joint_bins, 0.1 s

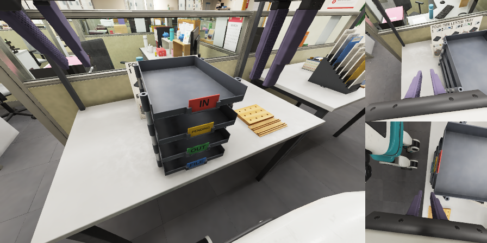R joints 158 53 -117 100 -46 111 -43, 334 -288 354, 0 1 -100, 100 -2 0, 28. L joints 140 26 -95 97 -78 89 70, 484 78 386, 59 -1 -81, -1 -100 0, 28. Torso joints 260. Base. Head -21 41. Camera 149 -31 457, 70 -27 -66, -36 -93 0

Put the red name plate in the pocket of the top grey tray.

129 130 128 128 127 130 127 55 128 128 128 128 128 128 128 55 128 128 128 128 128 128
